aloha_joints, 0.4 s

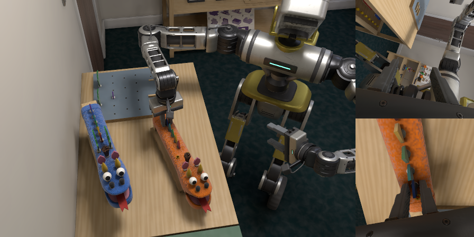R joints 87 70 -80 114 -88 97 -5, 391 -310 139, 0 0 -100, 76 -65 0, 18. L joints 68 53 -71 109 146 -68 13, 329 57 203, -44 -84 -31, -15 -27 95, 56. Torso joints 361. Base. Camera 1109 84 1107, -59 -28 -76, -44 90 1
[1.179, 0.929, -1.239, 1.898, 2.552, -1.184, 0.221, 0.51, 1.514, 1.215, -1.392, 1.985, -1.539, 1.693, -0.091, 0.16, 0.361, 0.000, 0.000, 0.000]

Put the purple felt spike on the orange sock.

[1.184, 0.930, -1.237, 1.900, 2.554, -1.185, 0.228, 0.51, 1.646, 1.206, -1.345, 1.941, -1.435, 1.835, -0.100, 0.16, 0.358, 0.000, 0.000, 0.000]
